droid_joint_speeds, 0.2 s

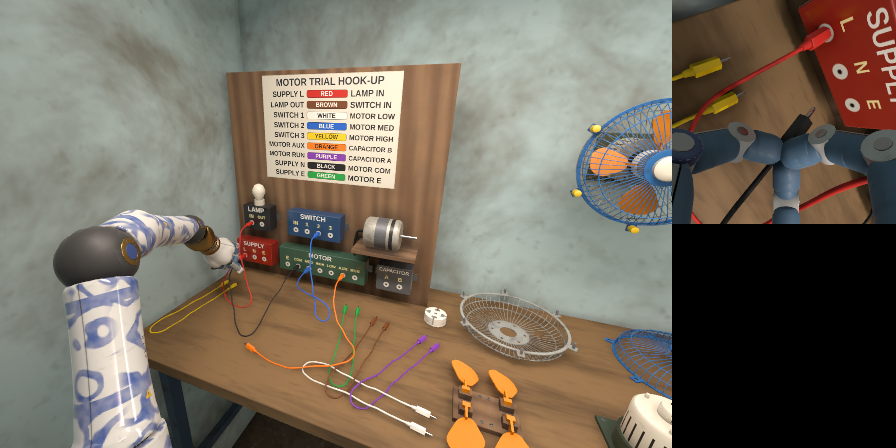R joints -60 27 -32 86 -11 31 96, 622 310 99, 69 8 -72, 46 -82 35, 1, tips 0 -9 133, 5 3 130, -8 7 133. Torso joints 326. Base. Camera -66 -306 547, 88 35 -33, 37 -93 2

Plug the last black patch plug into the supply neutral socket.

[-0.08, 0.52, -0.27, -0.39, -0.08, -0.05, 0.52, 1.00, 0.000, 0.000, 0.000, 0.000, 0.000, 0.000, 0.000, 0.000, 0.000, 0.000, 0.000, 0.000, 0.00]
